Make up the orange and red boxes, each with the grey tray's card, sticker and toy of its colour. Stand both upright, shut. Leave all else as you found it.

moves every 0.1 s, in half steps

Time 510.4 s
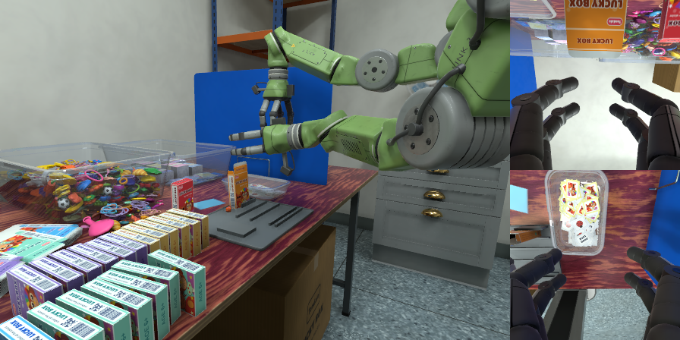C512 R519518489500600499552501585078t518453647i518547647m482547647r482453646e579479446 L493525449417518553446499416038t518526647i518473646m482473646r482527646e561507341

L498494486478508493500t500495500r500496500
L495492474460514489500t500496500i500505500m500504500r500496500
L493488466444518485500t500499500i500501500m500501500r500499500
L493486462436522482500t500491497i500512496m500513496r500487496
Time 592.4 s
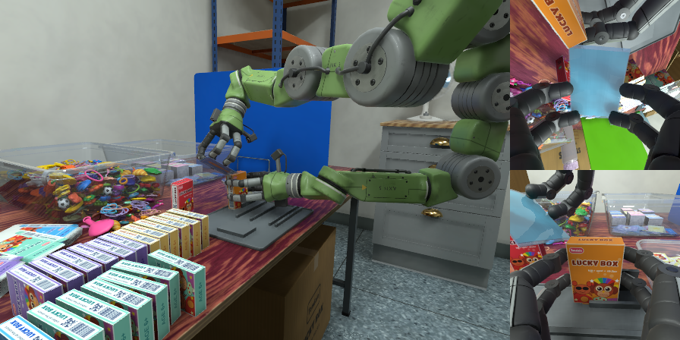C512 R492553449413514548548499588060t518463647i518538647m482538647r482462647e623538421 L476536434470579447557471423049t518534632i518469631m482475629r482525629e531486398

hold
Lt500495498i500506498
Lt500501501i500496501m500494502r500505502
Lt500502501r500505501
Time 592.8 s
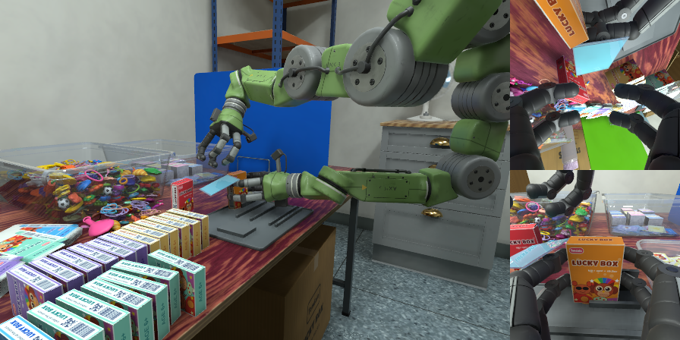C512 R492553449413514548548499588060t518463647i518538647m482538647r482462647e623538421 L476536434470579447557471423038t518528630i518474630m482474630r482527630e531486398

hold
hold
L502498496506500494500t500502500i500498500m500498500r500502500
L502498494514498490500t500505504i500493506m500493506r500507506
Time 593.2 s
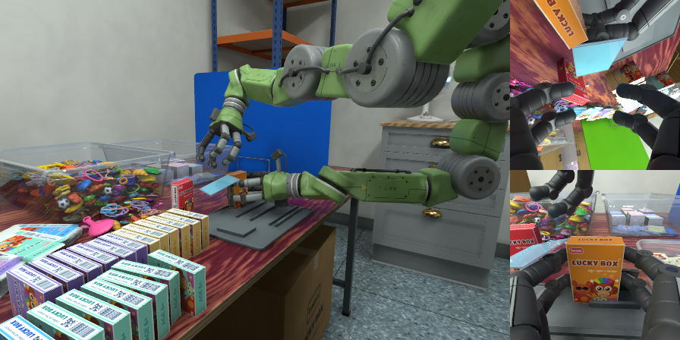C512 R492553449413514548548499588060t518463647i518538647m482538647r482462647e623538421 L476536434472582450557472422045t518531631i518470631m482470631r482530630e530486397

L500500492522496485500t500509510i500490512m500490512r500510512
L502502492528496481500t500509512i500490512m500490512r500510512
L502502490531496479500t500506508i500494507m500495507
L502504490531496477500m500498502
